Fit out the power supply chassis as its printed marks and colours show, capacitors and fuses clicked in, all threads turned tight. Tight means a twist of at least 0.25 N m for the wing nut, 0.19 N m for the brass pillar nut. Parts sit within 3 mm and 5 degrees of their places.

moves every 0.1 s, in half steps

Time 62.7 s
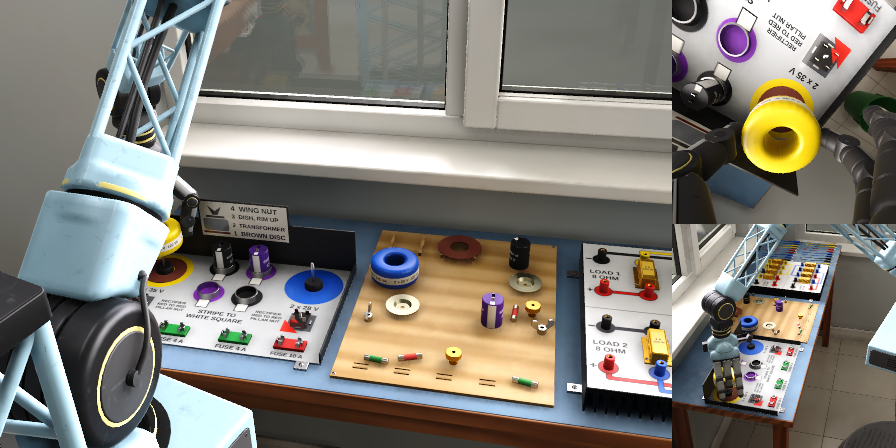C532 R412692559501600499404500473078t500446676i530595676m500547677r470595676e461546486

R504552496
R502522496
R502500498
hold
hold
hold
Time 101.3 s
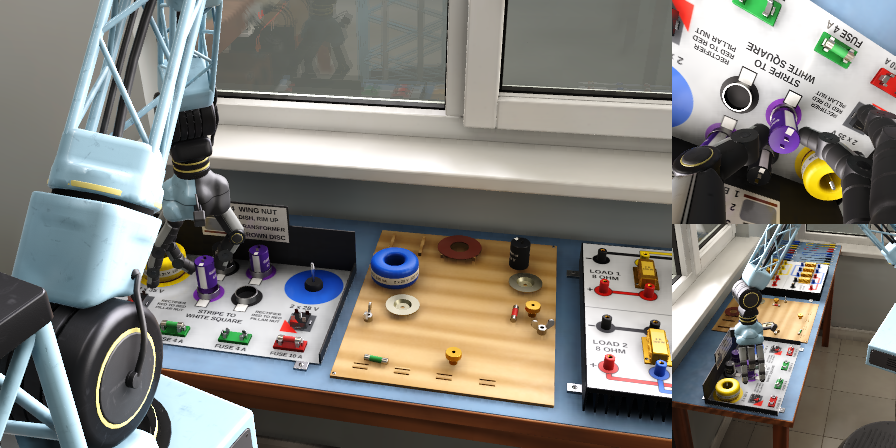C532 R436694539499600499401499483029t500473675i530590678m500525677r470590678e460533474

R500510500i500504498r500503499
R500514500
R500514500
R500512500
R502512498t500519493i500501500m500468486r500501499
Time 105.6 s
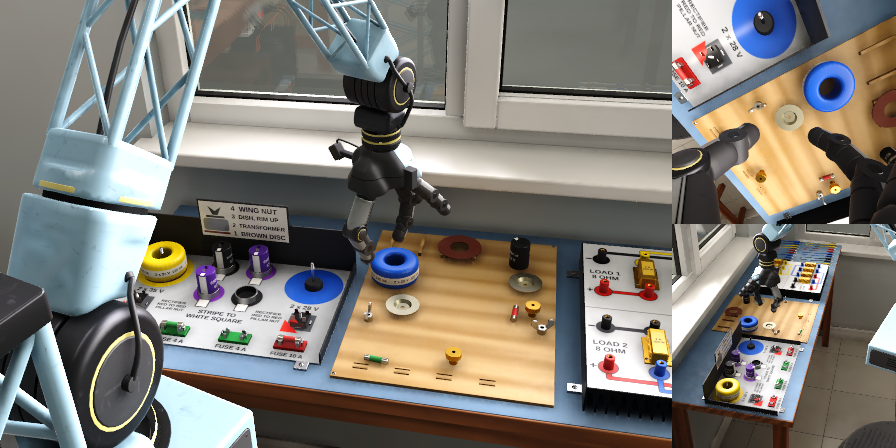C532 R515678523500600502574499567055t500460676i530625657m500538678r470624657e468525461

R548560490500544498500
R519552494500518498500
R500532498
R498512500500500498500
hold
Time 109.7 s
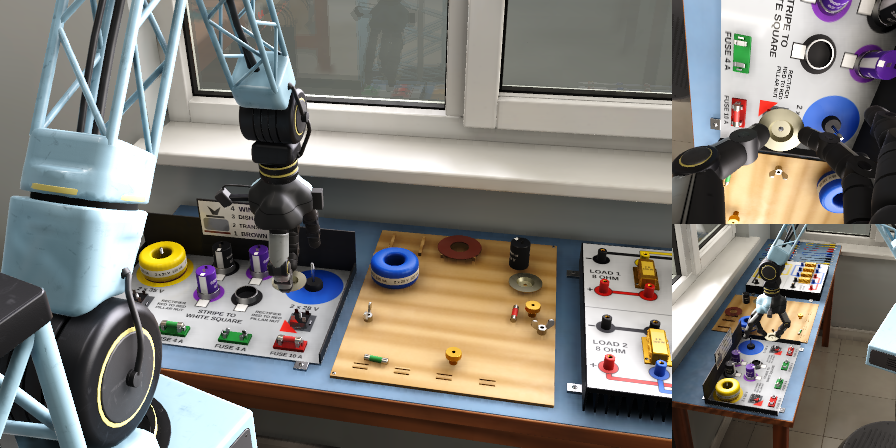C532 R471686520500600502506498600031t500471676i530595676m500526678r470594676e456520459

R389488539500426500500
R389488539500424502500
R389488539500424502500e478506514
R389490539500426502500e476508517
R387488539500426502500
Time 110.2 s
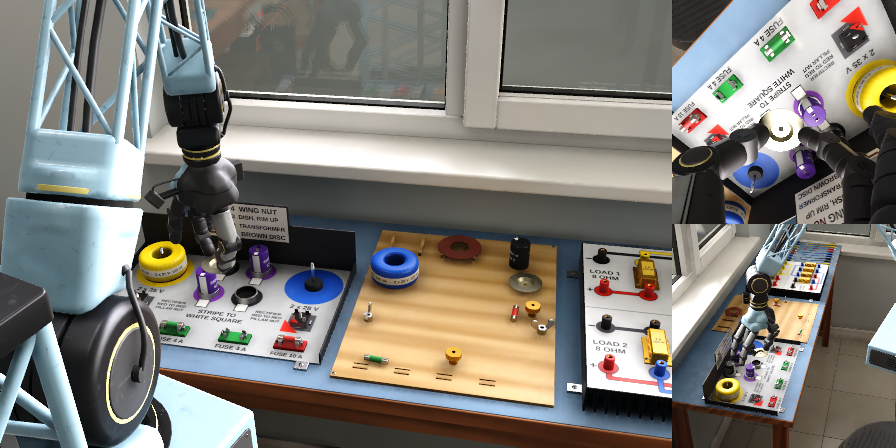C532 R440683531499600501438499579031t500471676i530594676m500526678r470594676e449521463

R391490539500426502500
R396490548502428502500
R410492566502438502500
R428496582500454502500
R459514588500476502500
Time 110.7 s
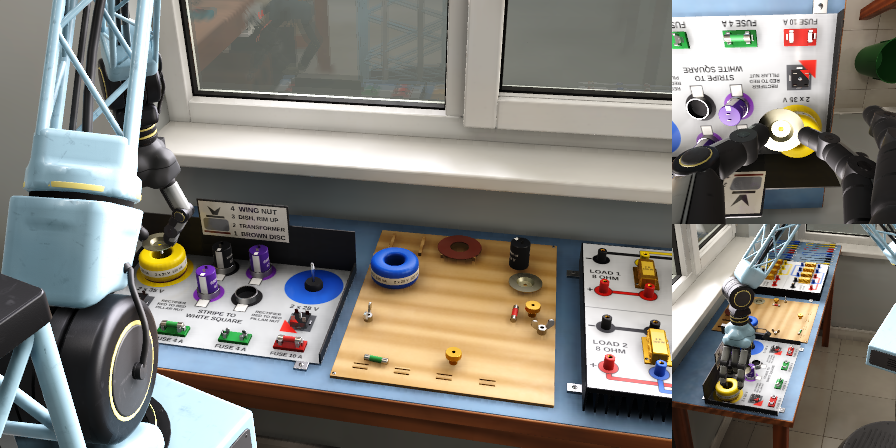C532 R414681547499600500404499529031t500471676i530594676m500526678r470594676e445529473

R486534583502492500500
R498544552
R502542518
R504524500
hold
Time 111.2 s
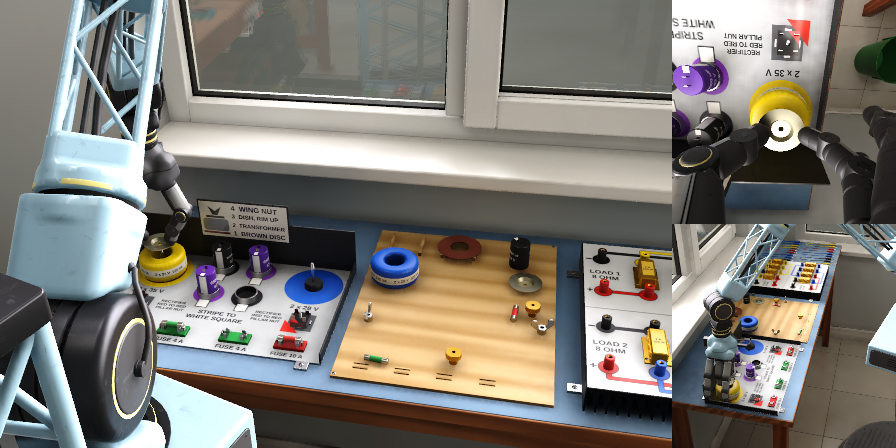C532 R412690559499600500403499525031t500471676i530594676m500526678r470594676e444540484

hold
hold
R502504498
R502508498498500502500
R500510500
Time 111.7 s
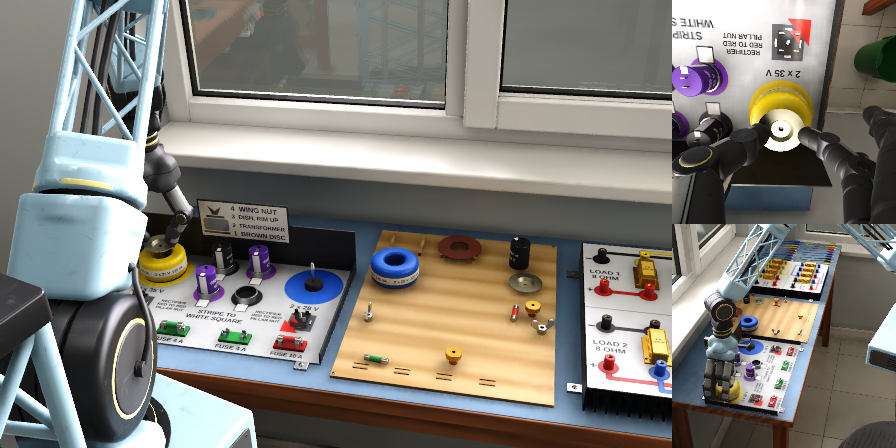C532 R412691558498600500403498525031t500471676i530594676m500526678r470594676e445540484

R500512500
R500512500
R500514500
R500514500
R500512500
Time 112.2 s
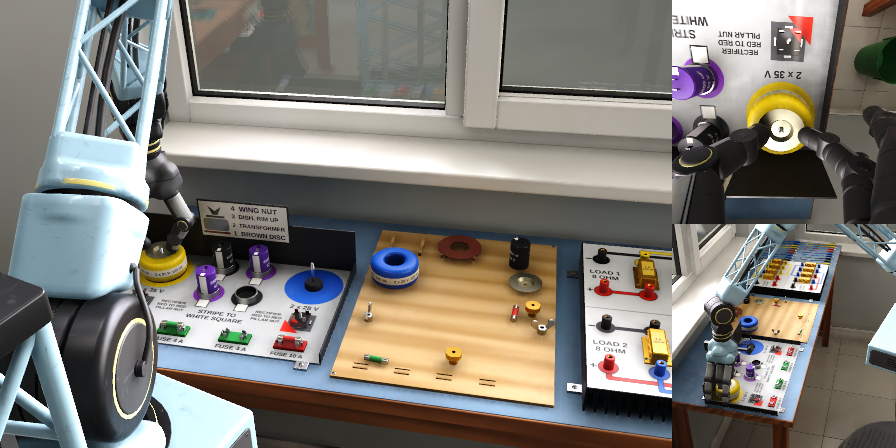C532 R412695559498600499403498525031t500471676i530594676m500526678r470594676e445542486

R500506500
hold
hold
Rt500507498i500503499m500485495r500503499
R500504500t500501499i500514493m500494498r500512494
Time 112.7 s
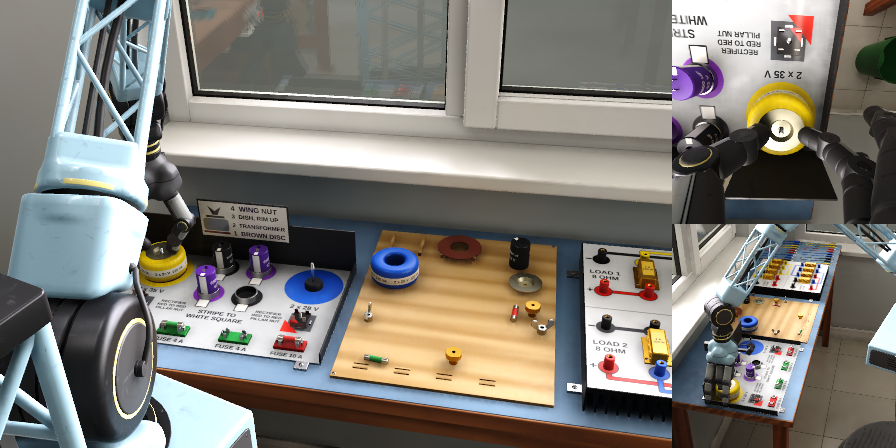C532 R412695559498600499403499525031t500472675i530596676m500526678r470596675e444542486

Rt500494500i500519489m500505499r500522488
R502500498t500492501i500521487m500508500r500521487
R515486494t500491501i500518487m500510500r500516489
R532472488500498500500t500492501i500512490m500506501r500511491
R565472478500496498500t500497500i500507494
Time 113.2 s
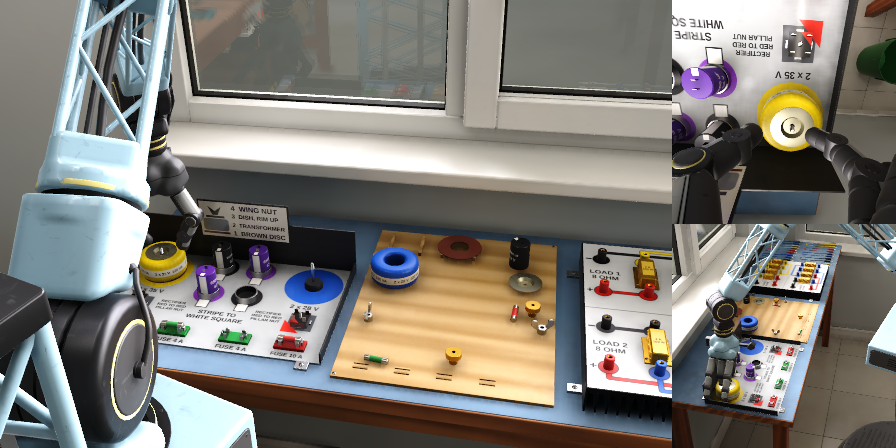C532 R417691557499600500403499524049t500463676i530622659m500535678r470622659e447540484

R595484467498496498500
R614494459498496498500m500499500
R620496458500494498500m500499500
R618496456498494498500
R620496458498494496500
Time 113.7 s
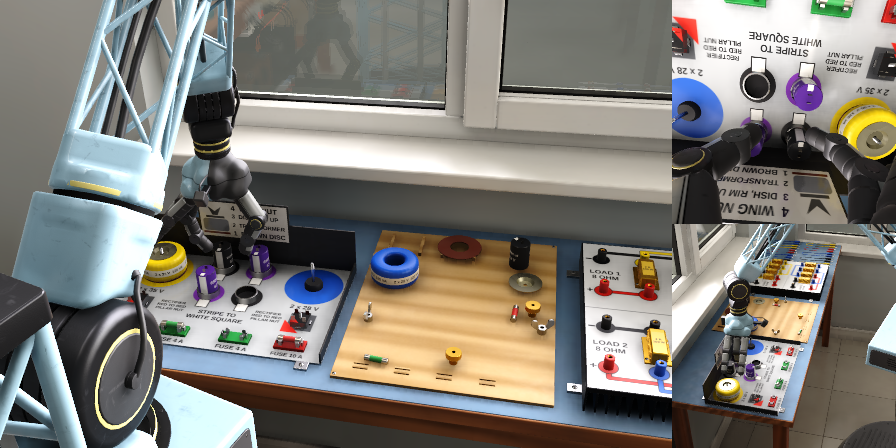C532 R448689546501600499402501519049t500463676i530625656m500535678r470624657e462534474

R620498458498494496500
R620498458498494496500
R620498458498494496500
R618498458
R618498458500496496500
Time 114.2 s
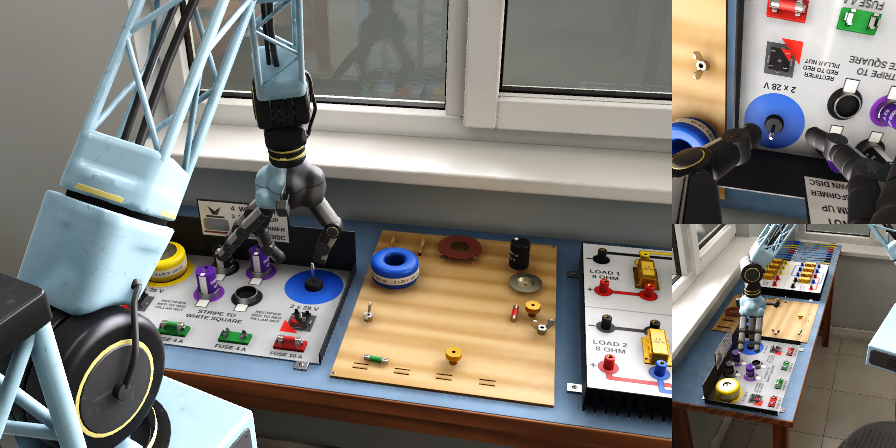C532 R481689534504600499401504514049t500463676i530625657m500535678r470624657e477531464

R620498456500494496500
R620498456498494496500
R620498458498494496500
R618498458500494496500
R618498458500494496500
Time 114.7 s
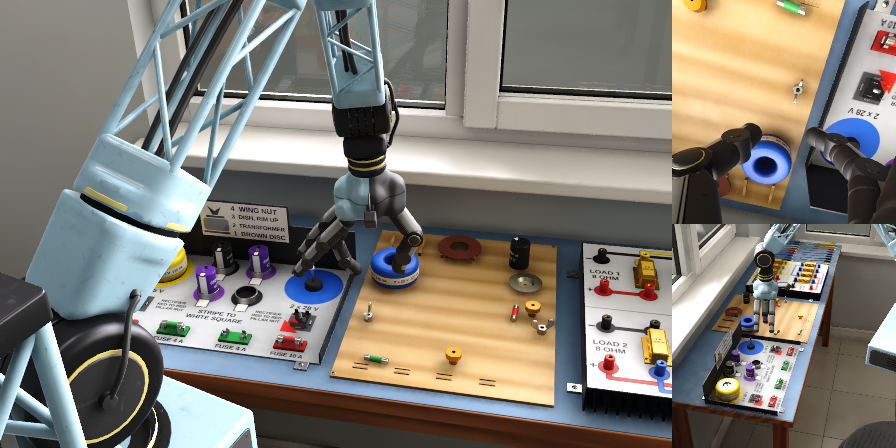C532 R514688523507600499401507508049t500463676i530625657m500535678r470624657e491531453

R620498458500494496500
R620498458500496496500
R620496458500496496500
R618496458498494496500
R618500458498494496500
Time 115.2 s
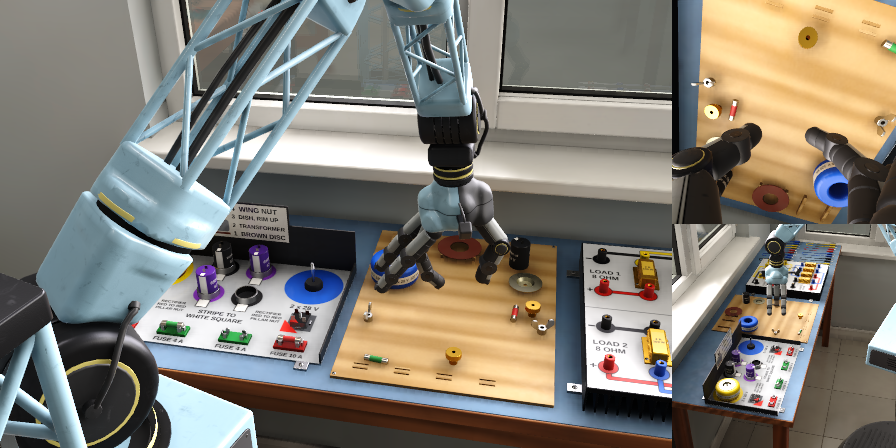C532 R547688511509600499400509502049t500463676i530625657m500535678r470624657e505534442

R618500458500494496500
R614498459500494496500
R605500462500496496500
R580506471500498496500
R551512480500498498500
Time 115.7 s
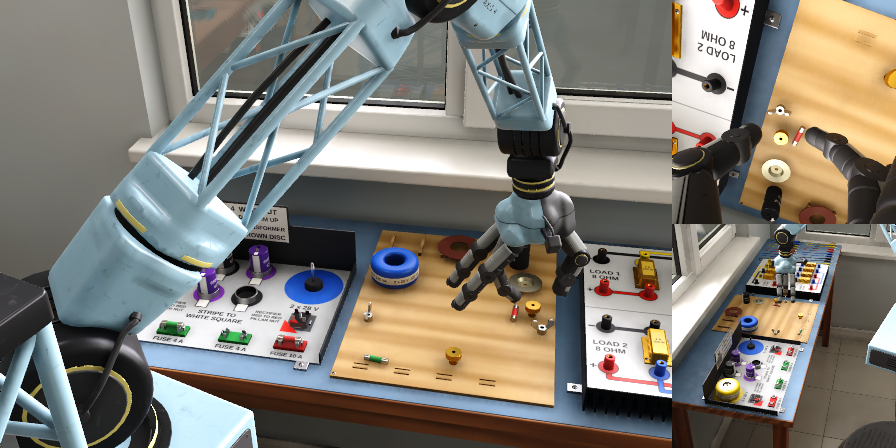C532 R573689502511599499401511498049t500463676i530625657m500535678r470624657e518541433

R523508491
hold
R498500502500500498500
hold
R500502500
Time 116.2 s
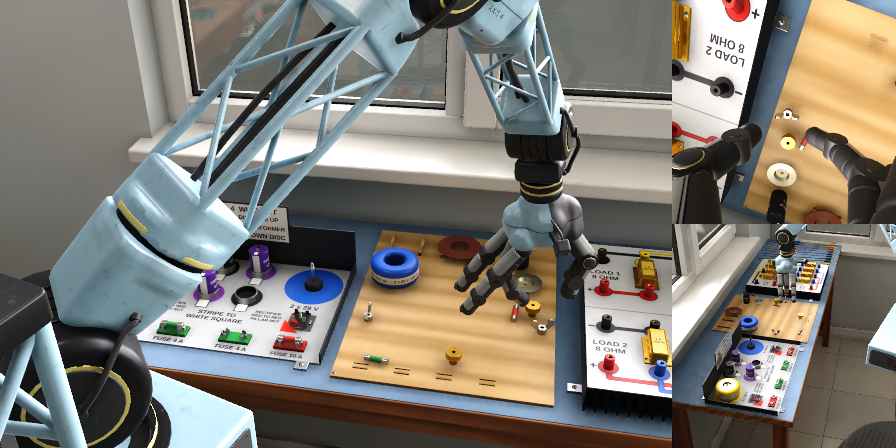C532 R575689501512599500401512498049t500463676i530625657m500535678r470624657e519542432

R500516500500498500500
R500532500
R500544500
R498548500
R498544500
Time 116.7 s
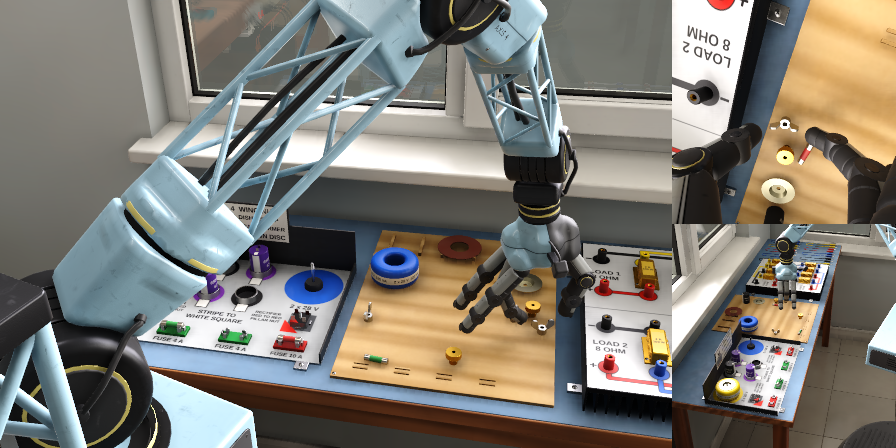C532 R575699501512599500401512497049t500463676i530625657m500535678r470624657e522547435

R500536500
R500518500
R500506500
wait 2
Rt500503500m500496500
Rt500507500m500493500
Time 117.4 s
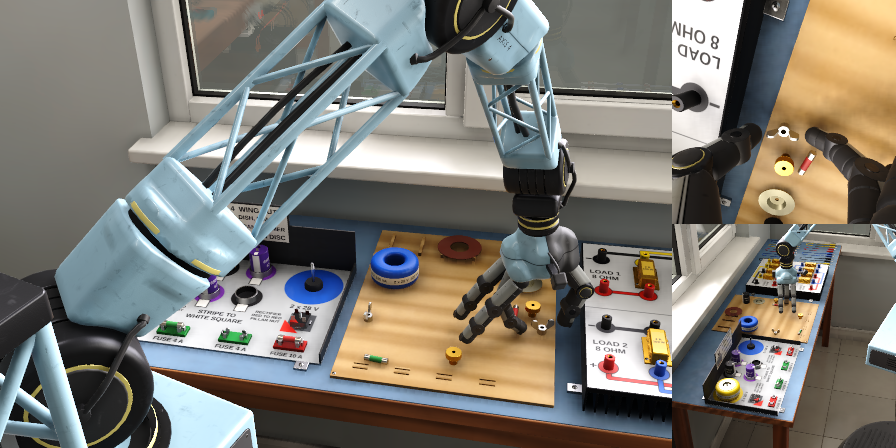C532 R575703501512599500401512497048t500463676i530625657m500534678r470624657e523550437

Rt500510500m500490500
Rt500510500m500495500
Rt500505500m500494500
Rt500502499i500499501m500494498
Rt500505498i500494505m500487496r500495504
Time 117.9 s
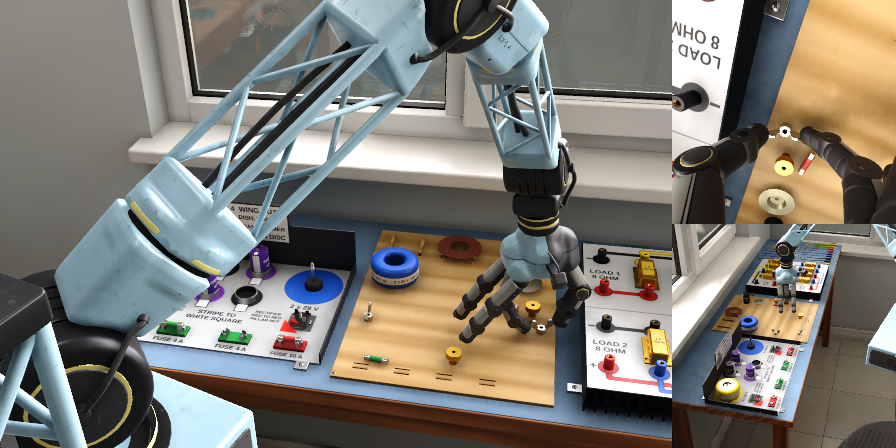C532 R575703501512599500401512497034t500470676i530625657m500528679r470624657e523549437

Rt500510496i500493506m500481493r500493506
R498488500t500511496i500493506r500492506
R496466502500498500500t500512496i500492506m500482494r500492506
R479446508i500492506r500492506
R448438518500496500500i500492506r500492505
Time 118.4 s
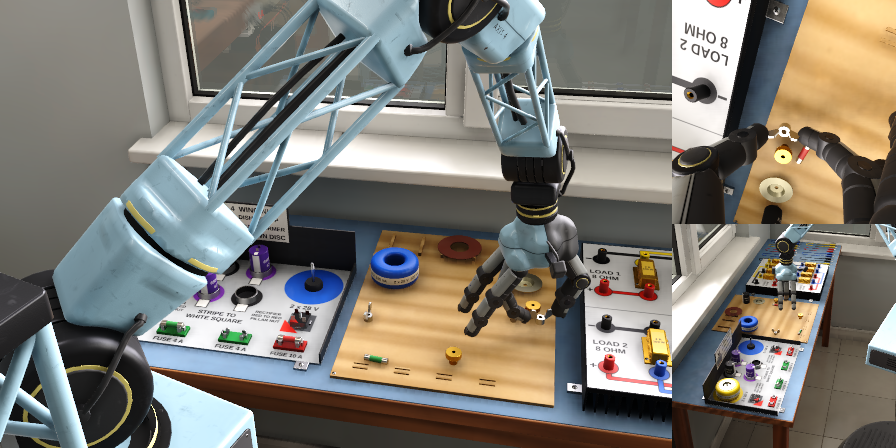C532 R573697502512599500401512496032t500471675i530614666m500526678r470613665e521545435

R416446530500494500500i500492505r500492505
R395466538500494500500i500492505r500492505
R386486541498494500500i500493504r500492505
R382492542498492500500i500493504r500492505
R380492542500492502500i500494503r500491504
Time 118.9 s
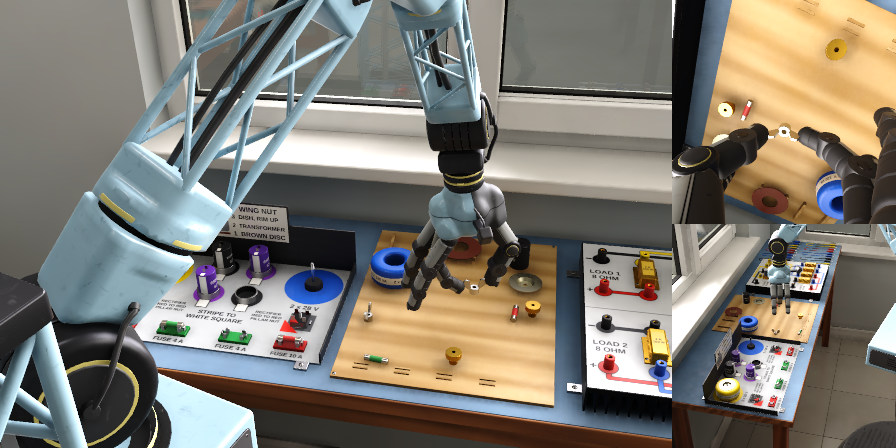C532 R546688512513599501401513490032t500471675i530603673m500526678r470601673e505534441

R382492540500492502500
R382494540500492502500i500496502r500496502
R382494542500492502500
R382492542500492500500i500496501
R382492542500492500500
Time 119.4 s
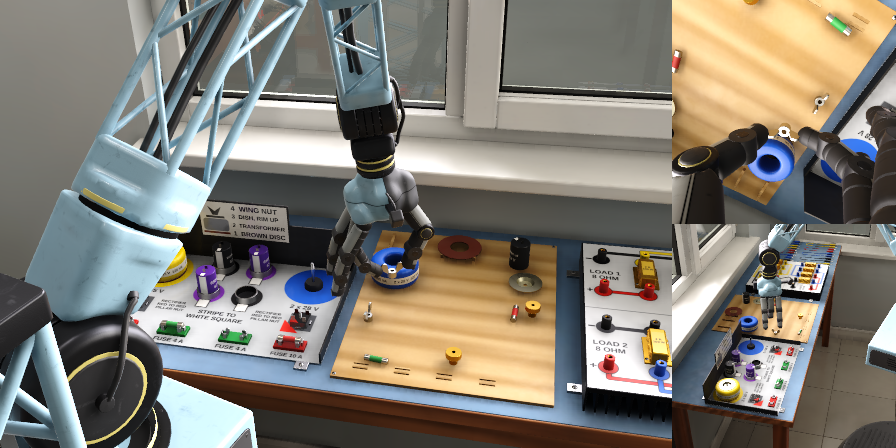C532 R513686523513599502402513483032t500471675i530597676m500526678r470595676e490528450

R382492542500492502500
R382494540500494502500
R384494541500494500500
R382492542500492500500
R384492543500492502500
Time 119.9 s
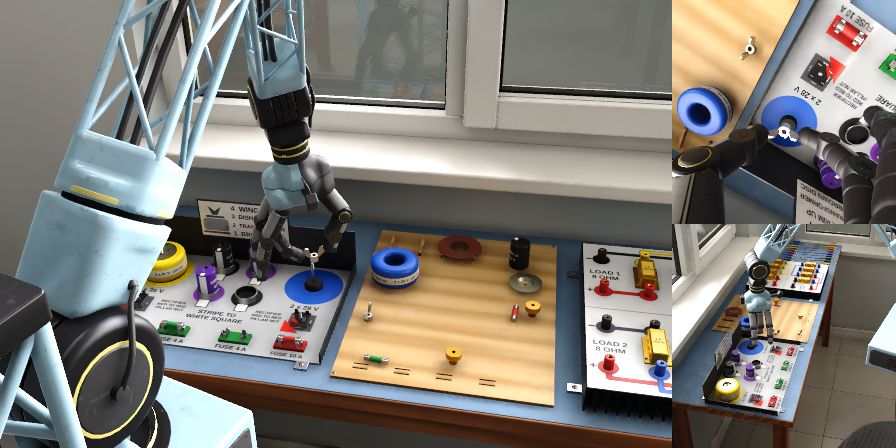C532 R481684534513599503404513476032t500471675i530595676m500526678r470595676e475527459

R384492541500492502500
R382494540500492502500
R382494540500492500500
R384494543500492500500
R382492542500492502500
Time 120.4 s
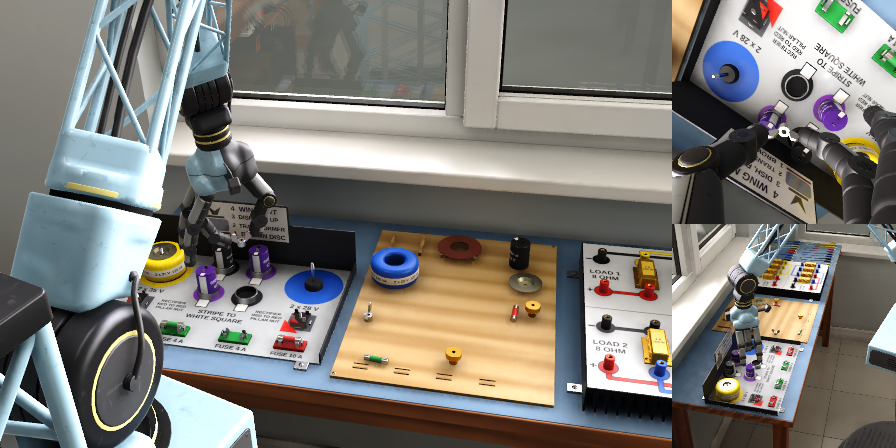C532 R449683546512599503406513469032t500471675i530595676m500526678r470595676e461529469

R382492542500492502500
R384494541500492500500
R387504539502492500500
R395518536502494500500
R422532527500496500500
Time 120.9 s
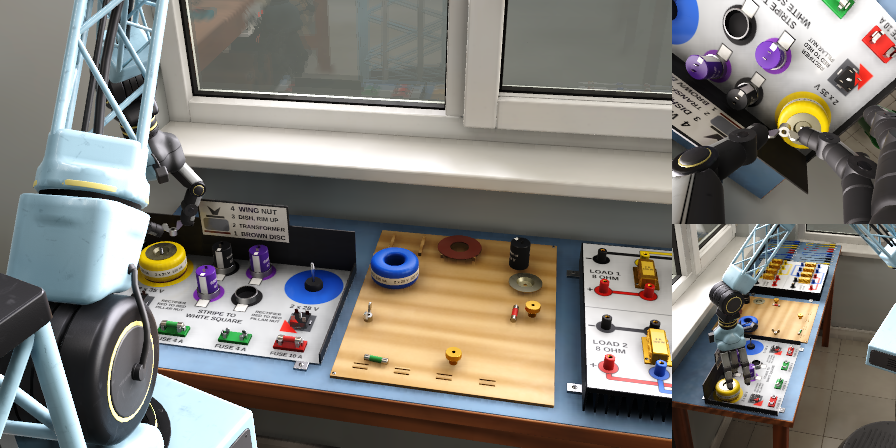C532 R417683556512599504408512463032t500471675i530595676m500526678r470595676e447535479

R462542514
R490536503502498502500
hold
hold
hold
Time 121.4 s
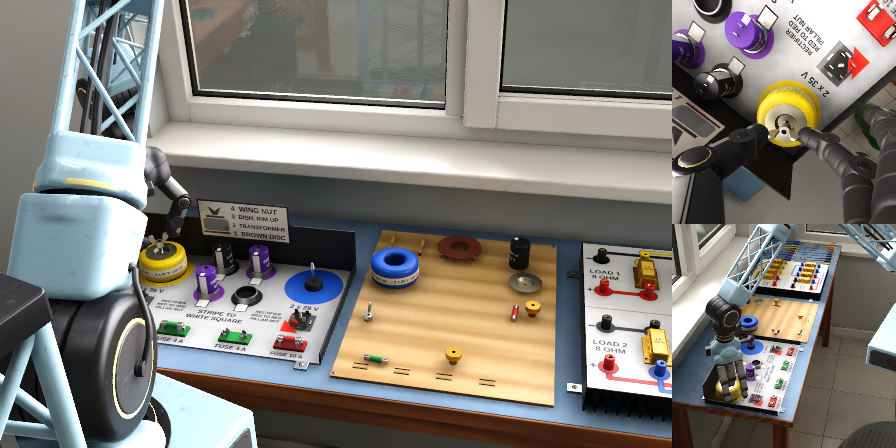C532 R412690558511599504409512461032t500471675i530595676m500526678r470595676e444540484

R502500500
hold
hold
R500502500
R502506500
R502510500
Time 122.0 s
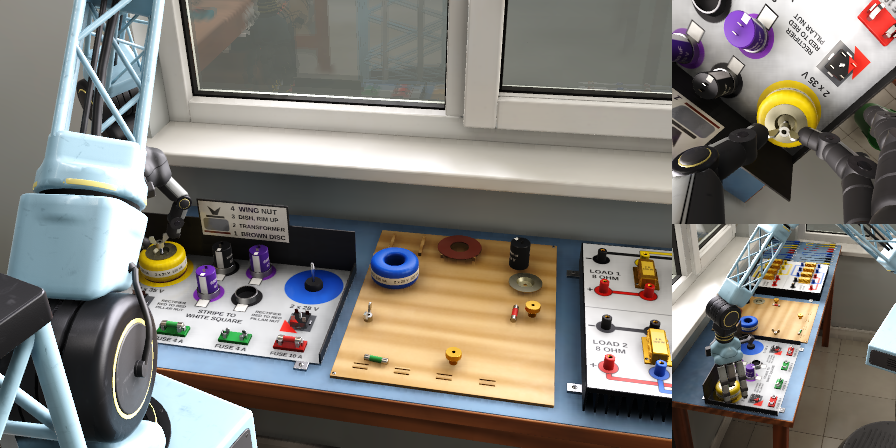C532 R412691558511599504409512461032t500471675i530595676m500526678r470595676e444540484

R500512500
R500514500
R500514500
R500510500
R500504500500502500500
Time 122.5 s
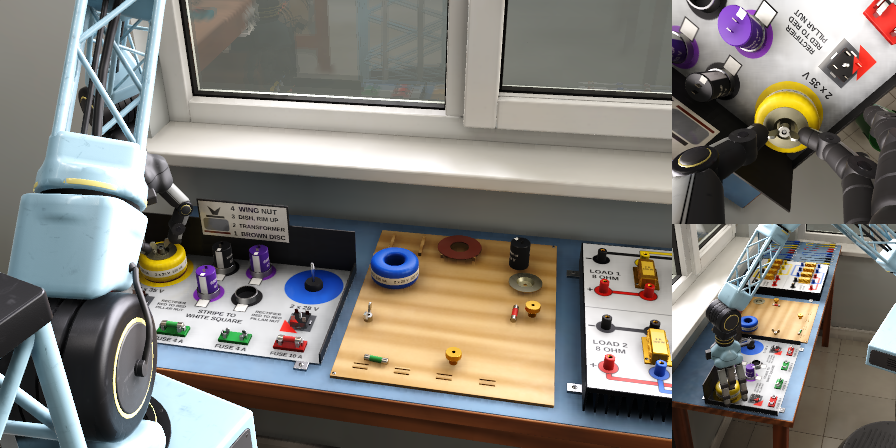C532 R412694558511599504409512461032t500471675i530595676m500526678r470595676e443542486

R500502500500516500500
R500502500500534500500
R500504500500562500500
R500504502500586500500
R500504502500596500500
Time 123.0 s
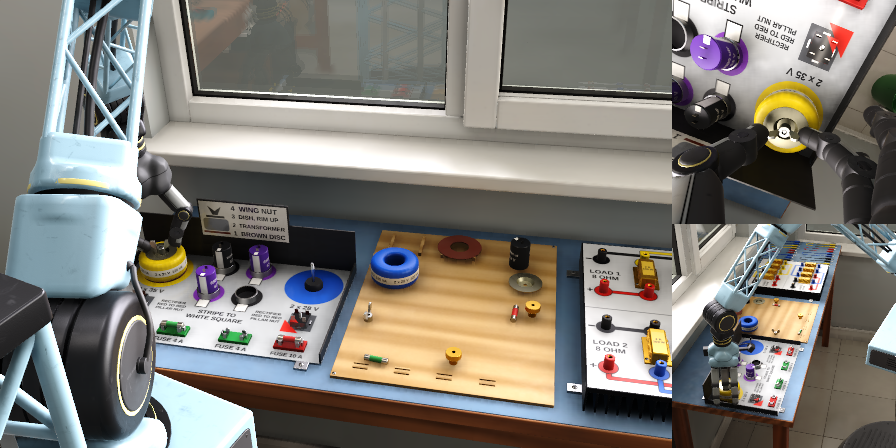C532 R412694559512599500401512504032t500471675i530595676m500526678r470595676e438542486

R502502502500590500500
R502498500498556500500
R500494500498522500500
hold
hold
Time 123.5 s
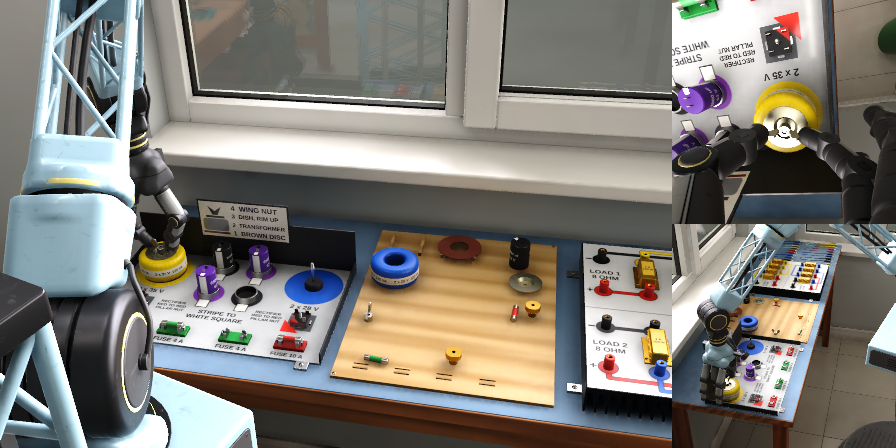C532 R412693559511599494412512546032t500471675i530595676m500526678r470595676e434543487

R502498498t500509498m500486496
R502500498t500503499m500495499
Rt500499500m500500499
R502500502502500502500m500500499
R502498514508500517500t500499500m500500499
R505496529515500530500t500499500m500501500e556492490
R494498536513500524500t500498500i500502499m500503501r500502499e530500498
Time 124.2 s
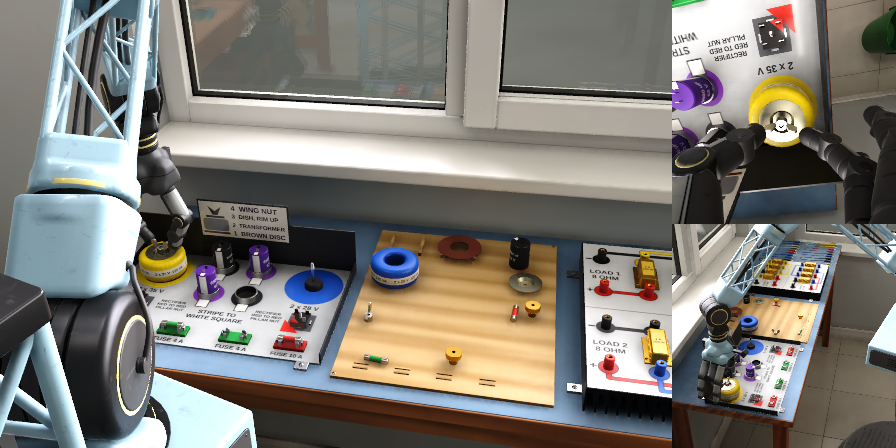C532 R413693562499600500411500546036t500468676i530595676m500527677r470595676e440542486

R476500531t500496500i500511495m500506501r500511494
R476500515t500497500i500516491r500517491
R491500495i500521488r500519488
R502498480i500518488r500516489
R503500474i500513491r500513490
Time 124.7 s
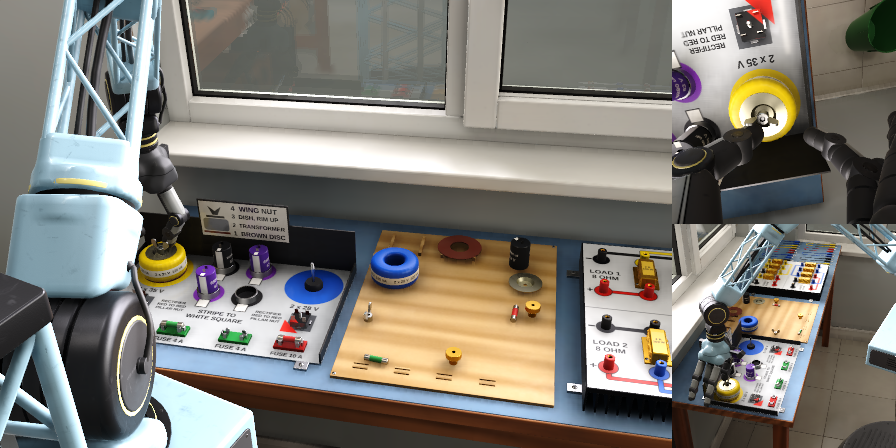C532 R409693564495600502411495546045t500465676i530618663m500533678r470615665e440542486

R499500472t500499500i500506495r500509493
R491500471i500504496
R481500476r500503498
R472500483
R469500492i500504496
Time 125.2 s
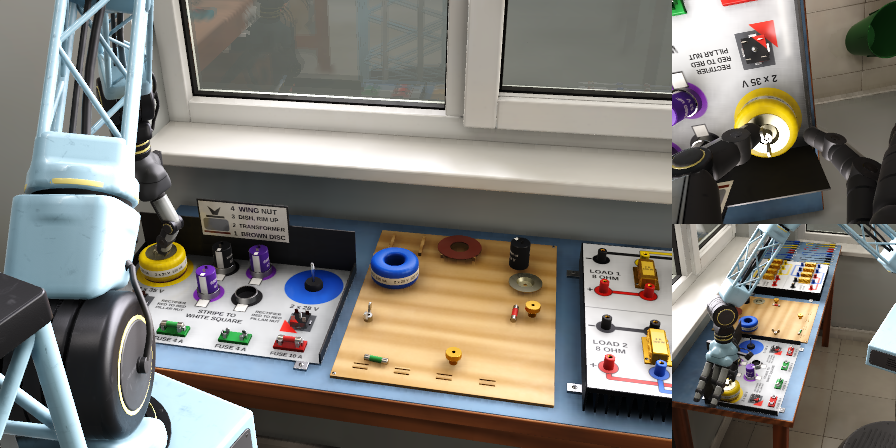C532 R406693558496600502411495546047t500462676i530621660m500533678r470624657e438539484

R468500502
R469500510t500503500i500505496
R474500519i500505496
R481500526t500504500i500503497r500502498
R488500531t500504500
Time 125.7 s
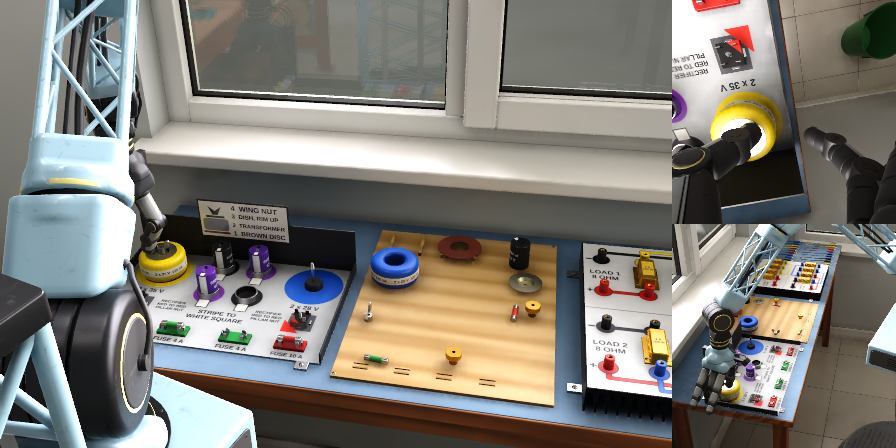C532 R399693561496600502411495546047t500463676i530624657m500533678r470623658e434542486

R501500528i500501499
R511500527t500503500i500503497
R519500522t500502499
R526500515i500503497
R532500506t500499500
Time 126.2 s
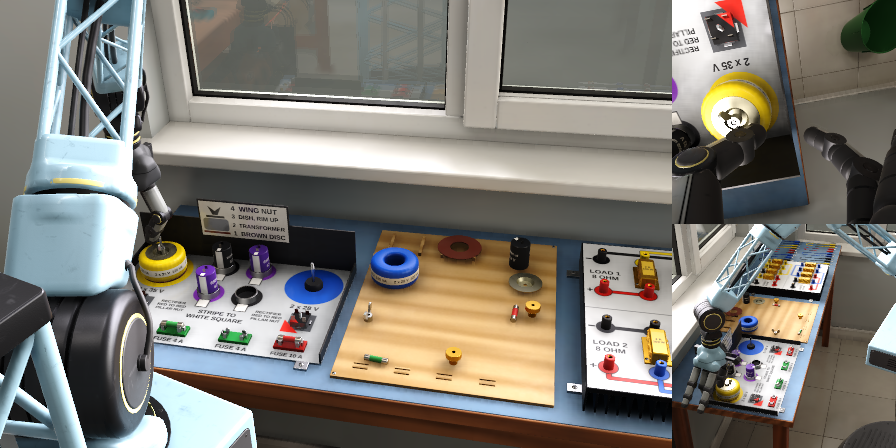C532 R402693568496600502411495546042t500468675i530623659m500533678r470623659e436545488

R532500498t500497500
R529500489t500496501
R526500481t500495501
R519502474t500494501
R512502469t500493501
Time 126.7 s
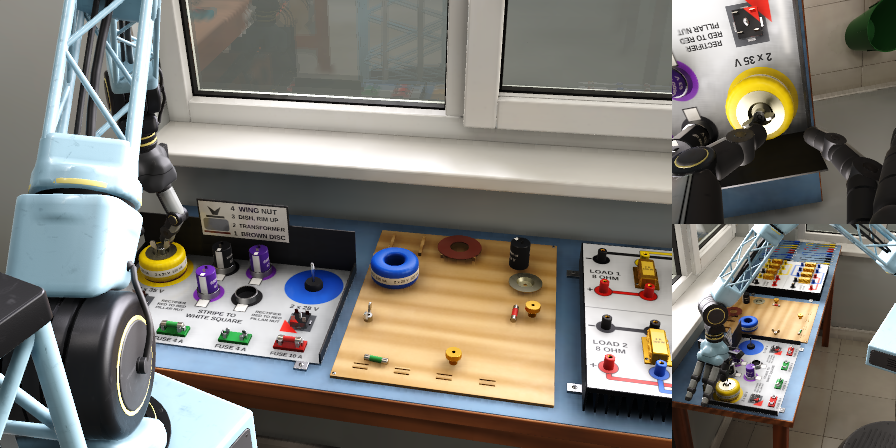C532 R409693565495600503411495546042t500468675i530622659m500533678r470623659e440543487

R502500466
R492500469t500495501
R481500474
R474500481
R469500488
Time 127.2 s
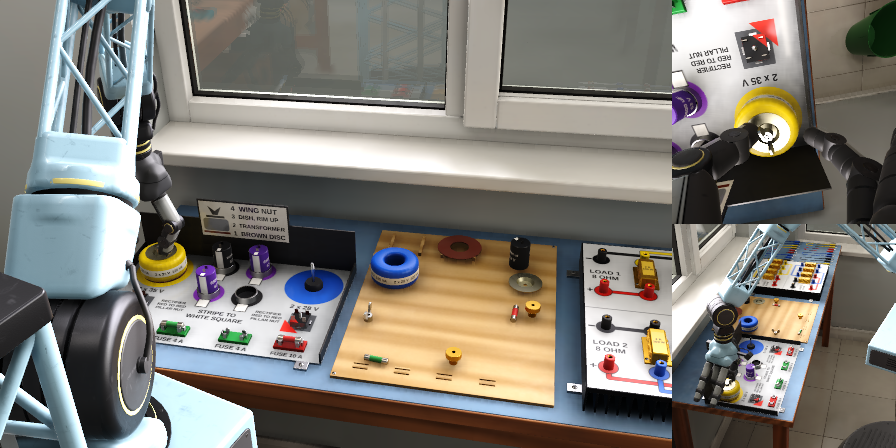C532 R407693558496600502411495546050t500460677i530622659m500533678r470623659e438539484

R468500498t500502500
R469500508t500503499
R472500517t500505499
R479500524
R489500529t500506499
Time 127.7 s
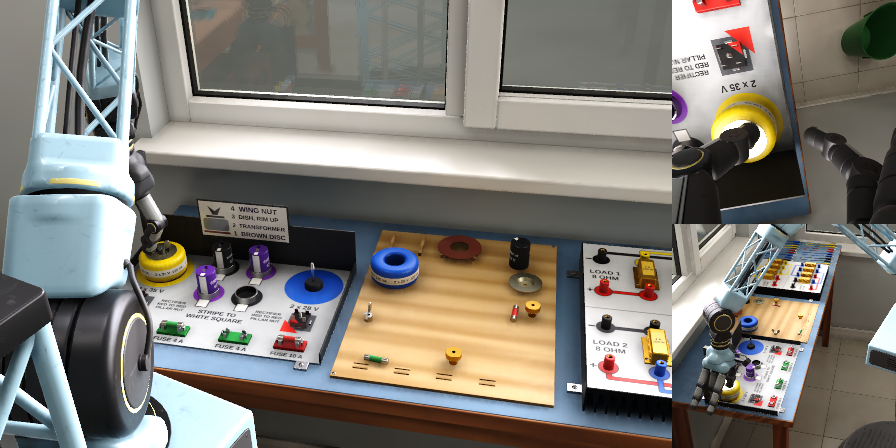C532 R399693561496600502411495546049t500461676i530622659m500533678r470623659e434541486

R500500530t500506499
R509500529t500505499
R517500524
R524500517
R529500508
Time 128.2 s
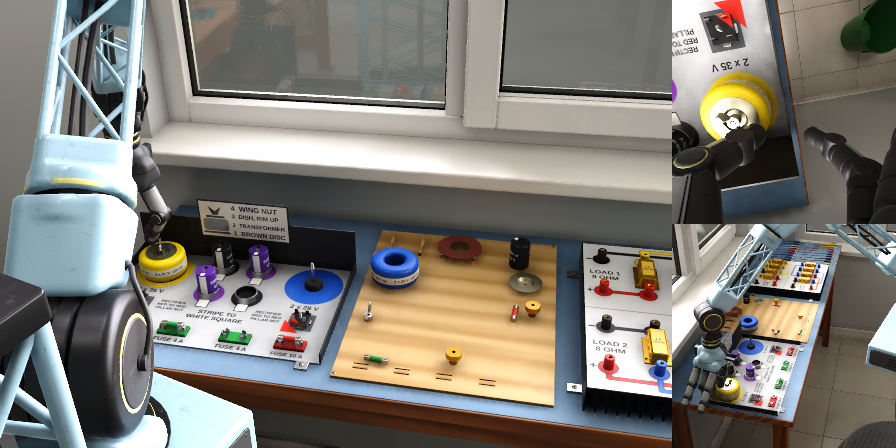C532 R401693568496600502411495546042t500468675i530622659m500533678r470623659e436545489

R532500500t500498501
R531500492t500497501
R528502483t500495501
R521502474t500494501
R515500472t500493502
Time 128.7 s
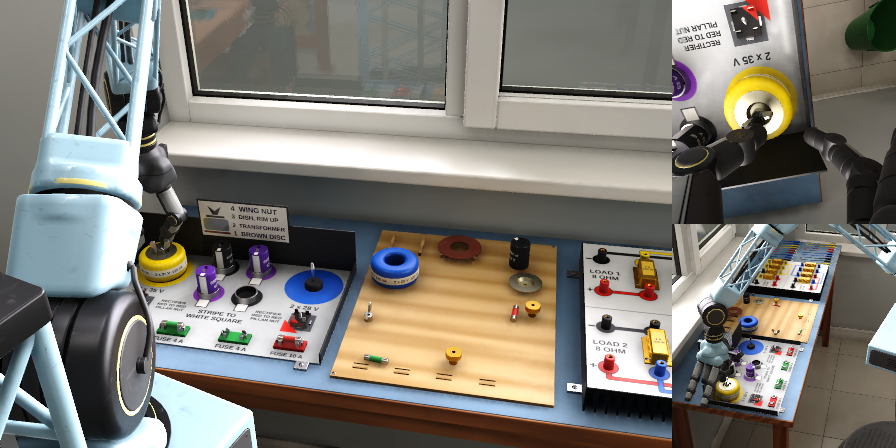C532 R409693565495600502411495546042t500468675i530622659m500533678r470623659e440543487

R509500479
Rt500494501
hold
hold
R496500485
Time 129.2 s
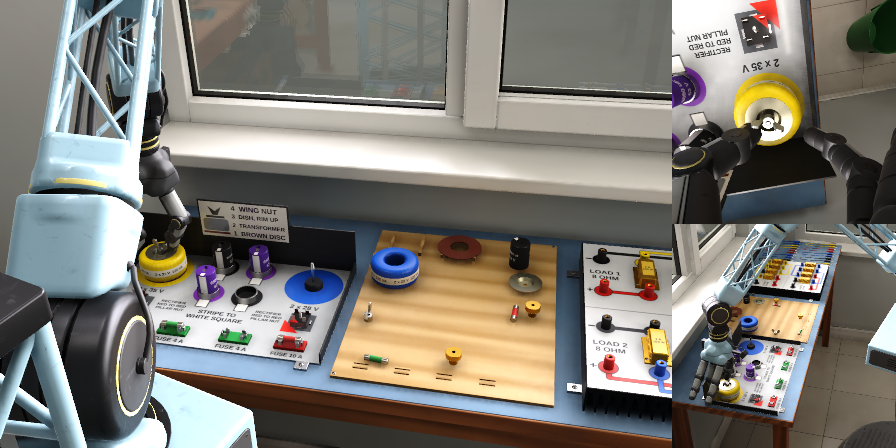C532 R410693563495600502411495546048t500462676i530622659m500533678r470623659e441542486

R491500475t500499500
R483498474t500500499
R478498481t500501500
R471500489t500503500
R468500498t500504500
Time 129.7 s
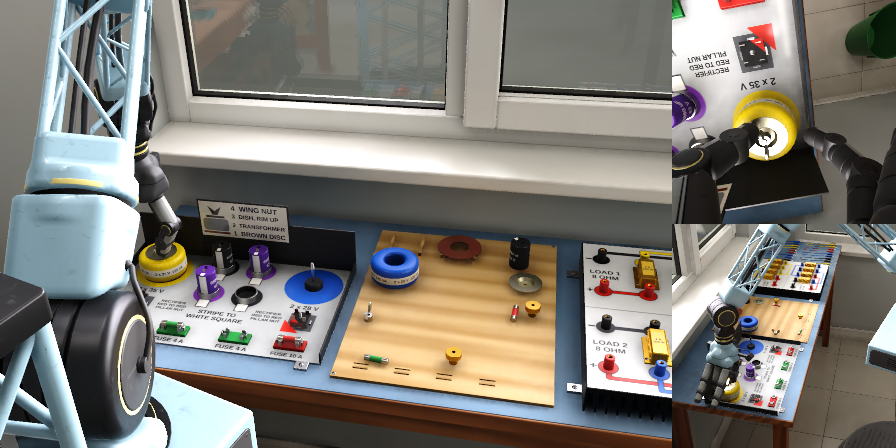C532 R405693558496600502411495546050t500460676i530622659m500533678r470623659e438539484

R469500508t500505499
R472500517t500505499
R479500522t500506499
R487500527
R496500530t500505499
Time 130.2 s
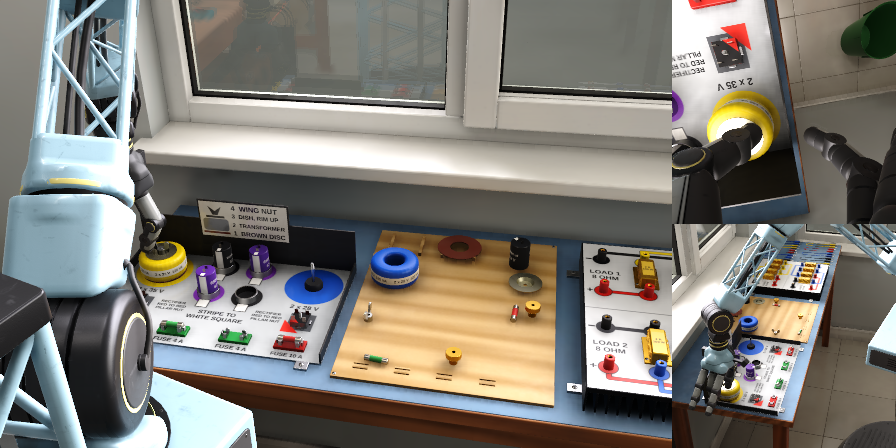C532 R398693562496600502411495546046t500464676i530622659m500533678r470623659e434542487

R506500531
R517500524
R524500519
R529500509t500499501
R532500504t500497501
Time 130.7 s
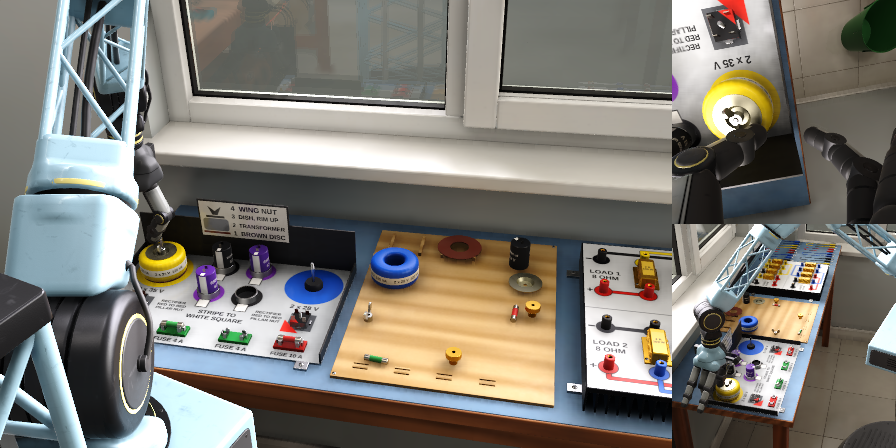C532 R403693568496600502411495546041t500469675i530622659m500533678r470623659e436545489

R531500494t500496501
R530500483t500495501
R523500477t500494501
R515502472t500493501
R506502468t500493501
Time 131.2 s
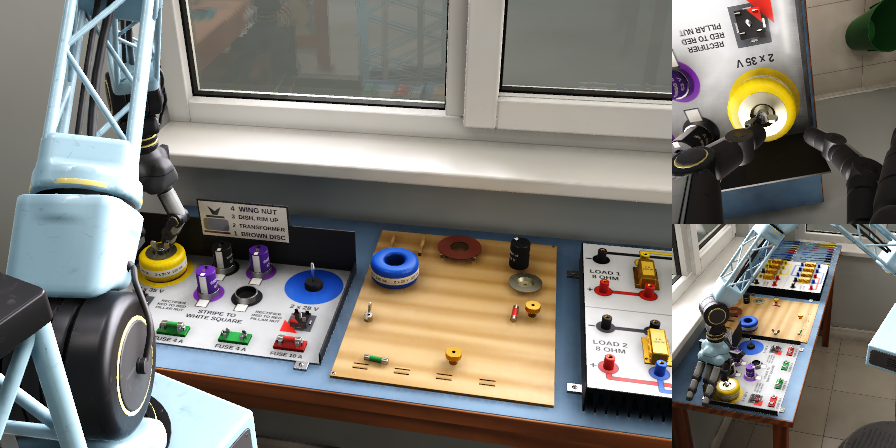C532 R409693564495600503411495546043t500466675i530622659m500533678r470623659e440542486

R496500465t500494501
R485500470
R477500477
R471500487
R468500494t500502500
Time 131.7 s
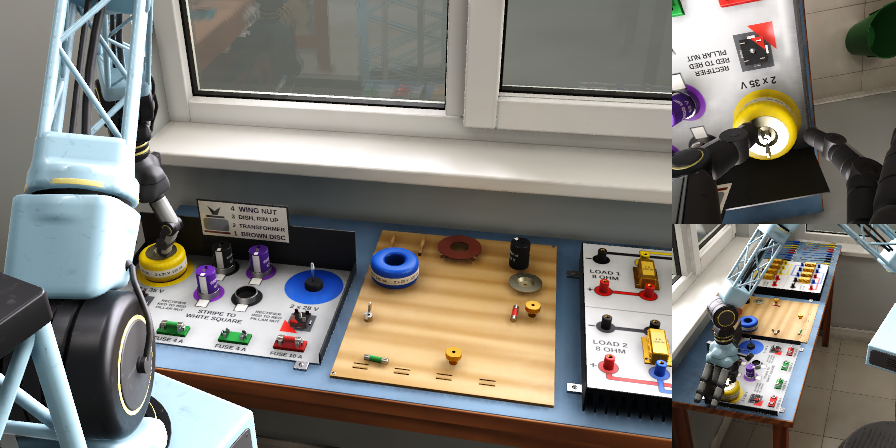C532 R406694558496600502411495546050t500459677i530622659m500533678r470623659e438540484

R467500504t500503500
R470500513t500505500
R477500521t500506499
R485500526t500506499
R494500530t500506499
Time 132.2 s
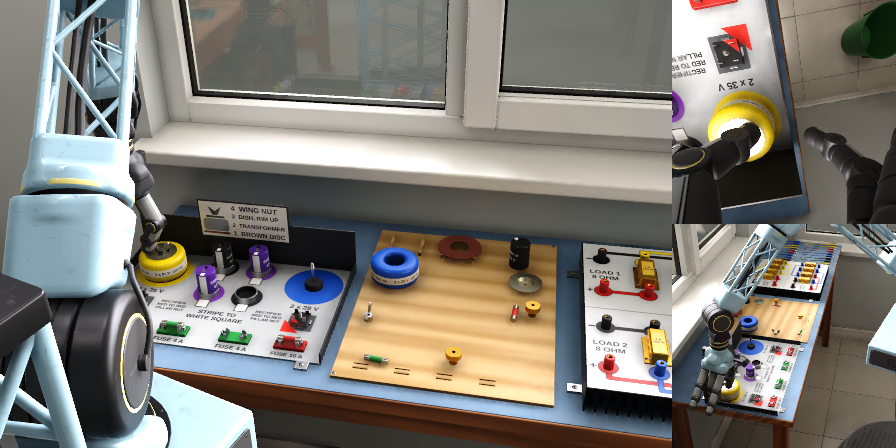C532 R399694562496600502411495546048t500462676i530622659m500533678r470623659e434542486

R504500531t500505499
R515500526t500504499
R522500521
R527500511
R530500506t500499500
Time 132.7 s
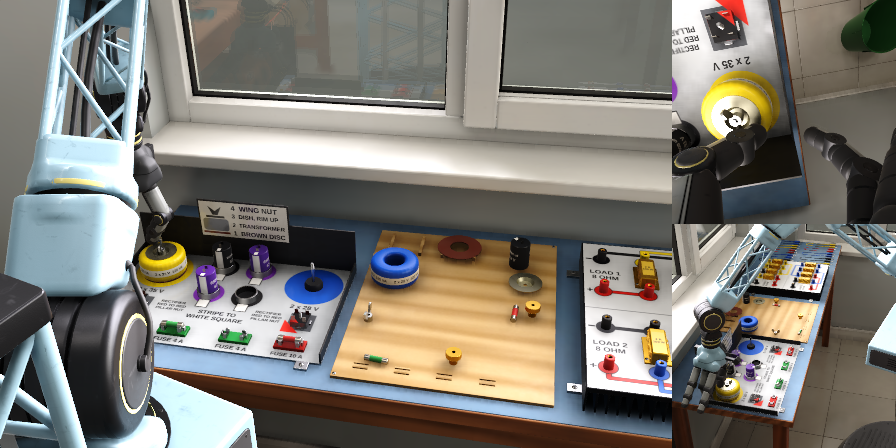C532 R402694568496600502411495546041t500469675i530622659m500533678r470623659e436545489

R533500496t500497501
R532500488t500496501
R525502479t500494501
R517502472t500493501
R510502467
